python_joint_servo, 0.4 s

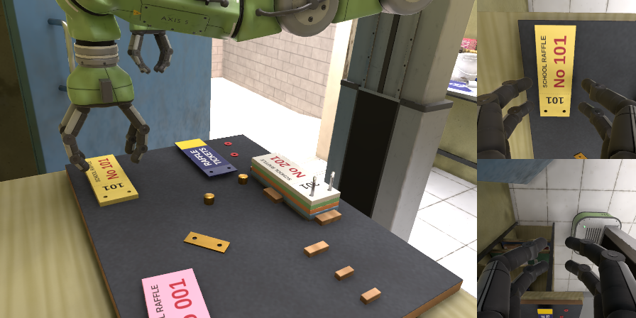R joints 32 -20 81 52 118 158 -102, 421 -380 1016, 0 14 -99, -100 -5 0, 23, tips 18 -20 147, 18 20 147, -18 20 147, -18 -20 147. L joints -16 37 28 33 139 120 155, 637 38 970, 0 0 -100, -100 1 0, 64, tips 19 40 147, 18 -40 147, -18 -40 147, -18 40 147. Torso joints 806. Base. Camera 738 610 1235, -48 -77 -43, -86 50 6
right.servo_j([0.567, -0.351, 1.413, 0.899, 2.065, 2.763, -1.773])
right.gripper.move(0.023)
right.move_thumb(0.018, -0.020, 0.147)
right.move_index(0.018, 0.020, 0.147)
right.move_middle(-0.018, 0.020, 0.147)
right.move_ring(-0.018, -0.020, 0.147)
left.servo_j([-0.279, 0.645, 0.481, 0.579, 2.424, 2.099, 2.698])
left.gripper.move(0.064)
left.move_thumb(0.019, 0.040, 0.147)
left.move_index(0.018, -0.040, 0.147)
left.move_middle(-0.018, -0.040, 0.147)
left.move_ring(-0.018, 0.040, 0.147)
torso.move(0.806)
base.move(0.000, 0.000, 0.000)

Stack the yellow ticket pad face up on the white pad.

right.servo_j([0.567, -0.349, 1.412, 0.898, 2.065, 2.763, -1.773])
left.servo_j([-0.277, 0.643, 0.476, 0.584, 2.431, 2.089, 2.703])
left.gripper.move(0.065)
left.move_index(0.018, -0.041, 0.147)
